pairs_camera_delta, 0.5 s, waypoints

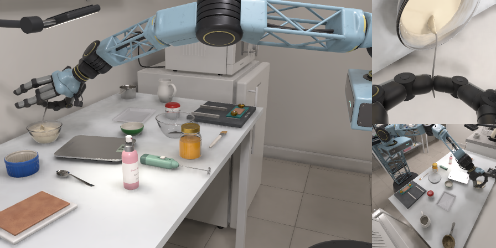R -491 -63 1299, -77 55 34, -52 -23 -82, 0, tips 0 -13 157, 30 103 173, 0 7 159, -30 94 176. Camera 492, 0 -94 -34

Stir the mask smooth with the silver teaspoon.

position x=+36 y=+2 z=-5 rotation rx=-0.1 ry=+0.1 rz=+0.4 grip=+1 thumb thumb_x=+0 thumb_y=+7 thumb_z=-4 index index_x=+0 index_y=+4 index_z=-3 middle middle_x=+0 middle_y=-13 middle_z=-7 ring ring_x=+0 ring_y=+0 ring_z=+0
